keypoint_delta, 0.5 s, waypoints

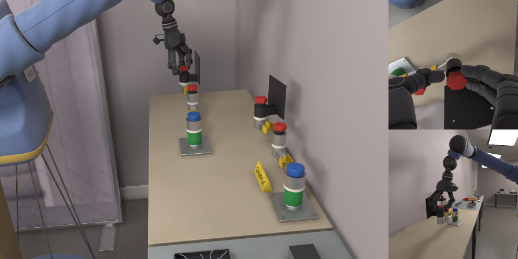R -66 508 1587, 21 98 0, 35 -7 94, 33, tips 0 -27 158, 15 22 157, -15 34 161. Base. Camera 712, -1 44 90, 100 3 0

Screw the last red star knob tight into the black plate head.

R509498500518495489484504504t500498500i500501500m500497498 B500500500
